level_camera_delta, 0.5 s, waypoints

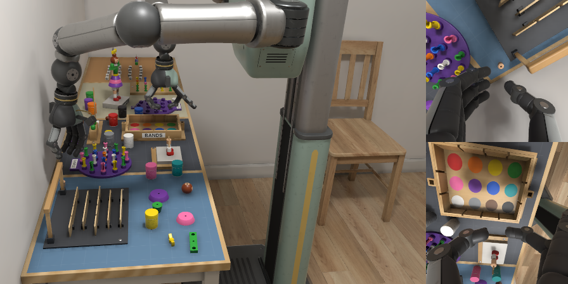R -139 611 1477, 0 100 0, 95 0 32, 23, tips 0 -21 129, 23 101 131, 0 19 130, -23 101 131. L -387 616 1143, -10 99 -5, -46 -9 -88, 22, tips 0 21 145, 23 -19 146, 0 -19 147, -23 -19 147. Base. Camera 723, 2 44 90, 100 -5 0

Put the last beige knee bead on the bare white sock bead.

R500500500t500500499i500503497m500499500r500502498 L489573487502496502500t500500500i500500500m500500500r500500500 B500500500
